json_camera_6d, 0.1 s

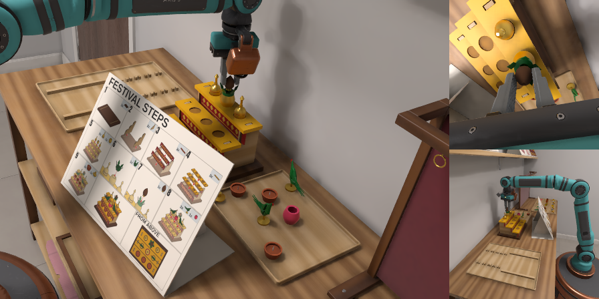R 14 -180 1204, -10 80 59, 97 -6 25, 24. Base. Camera 1543, 10 -80 -59
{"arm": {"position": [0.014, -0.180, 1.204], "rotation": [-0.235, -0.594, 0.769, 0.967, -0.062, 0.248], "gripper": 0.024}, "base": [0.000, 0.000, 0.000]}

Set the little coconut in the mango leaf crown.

{"arm": {"position": [0.013, -0.175, 1.207], "rotation": [-0.235, -0.594, 0.769, 0.967, -0.062, 0.248], "gripper": 0.000}, "base": [0.000, 0.000, 0.000]}
